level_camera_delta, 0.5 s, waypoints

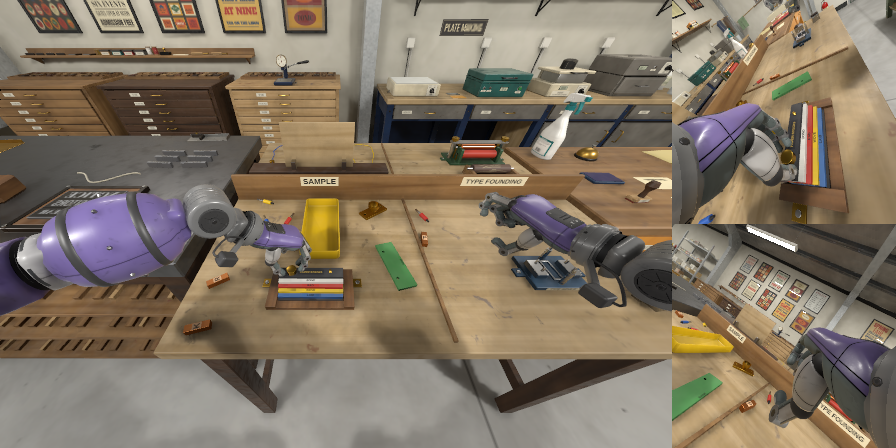R 306 311 335, -26 79 56, -33 -61 72, 28, tips 16 17 107, 16 76 108, 6 43 74, -10 40 66. L -103 419 317, 0 100 0, -88 0 -48, 28, tips 16 -25 124, 24 -68 125, 5 -68 125, -10 -40 63. Base. Head 0 42. Camera 1364, 0 67 74, 100 0 0

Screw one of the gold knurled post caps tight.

R500500500500500500501t500500500i500500500m500500500r500500499 L501503500500500500486t499494501i499507500m501509500r500500503 B500500500
